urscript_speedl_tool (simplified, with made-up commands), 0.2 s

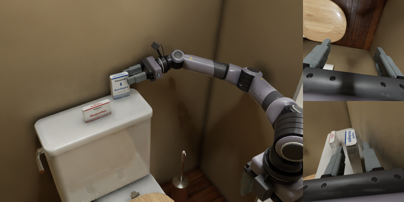R -88 751 1008, -92 13 -38, -38 0 93, 40. L 227 589 354, 0 100 0, 49 0 -87, 94. Camera 835, 0 65 76, 100 0 0

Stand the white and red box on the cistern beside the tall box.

right: speedl(in_tool([0.128, -0.010, 0.003, 0.04, -0.17, 0.00]), a=5)
right: rq_move(146)
left: speedl(in_tool([0.000, 0.000, 0.000, 0.00, 0.00, 0.00]), a=5)
left: rq_move(0)
